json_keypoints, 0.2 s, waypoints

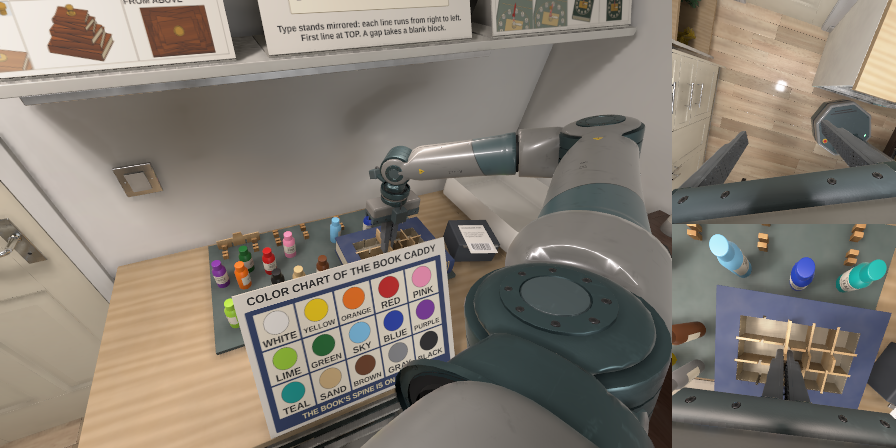R 425 -575 82, -2 1 -100, -42 -91 0, 3. L 435 545 332, 0 0 -100, 0 -100 0, 128. Base. Head -45 42. Camera 112 -59 695, 52 -53 -67, -71 -71 0
{"right": {"points": [427.3, -575.9, 201.6, 429.9, -564.2, 81.7, 420.1, -585.5, 81.7]}, "left": {"points": [435.6, 545.4, 452.3, 435.4, 471.3, 332.3, 435.4, 619.3, 332.2]}, "base": [0.0, 0.0, 0.000], "head": [-0.786, 0.732]}

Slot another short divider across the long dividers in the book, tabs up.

{"right": {"points": [424.4, -574.6, 199.7, 428.6, -565.7, 79.7, 420.2, -583.9, 79.7]}, "left": {"points": [435.8, 545.1, 452.3, 435.7, 470.9, 332.4, 435.7, 618.9, 332.3]}, "base": [-0.1, -0.2, 0.000], "head": [-0.775, 0.732]}
